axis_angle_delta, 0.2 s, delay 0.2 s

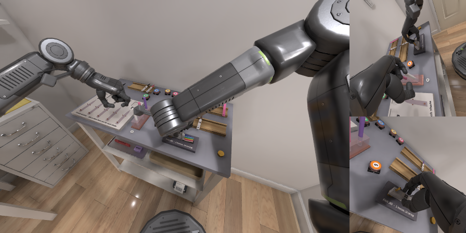R 433 -73 63, 2 -4 -100, 87 -49 4, 16, tips 14 32 124, 23 62 125, 7 62 125, -9 40 63, -21 40 57. L 523 156 139, 0 -6 -100, 6 100 -6, 13, tips 17 -27 106, 18 -67 107, 7 -43 74, -9 -40 66, -21 -39 59. Base. Head -8 38. Camera 141 -11 448, 70 -11 -71, -14 -99 2

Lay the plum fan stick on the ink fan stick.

right position: 3.1 -3.0 3.0; rotation: 0.03 0.00 1.00 14.4; gripper: 1.6; thumb: 0.0 0.0 0.0; index: 0.0 0.1 0.0; middle: 0.0 0.0 0.0; ring: 0.0 0.0 0.2; little: 0.0 0.0 0.2
left position: 0.0 0.0 0.0; gripper: 1.3; thumb: 0.0 0.0 0.0; index: -0.1 0.0 0.0; middle: 0.0 0.0 0.0; ring: 0.0 0.0 0.0; little: 0.0 0.0 0.0
base: 0.0 0.0 0.0
head: 0.1 0.0
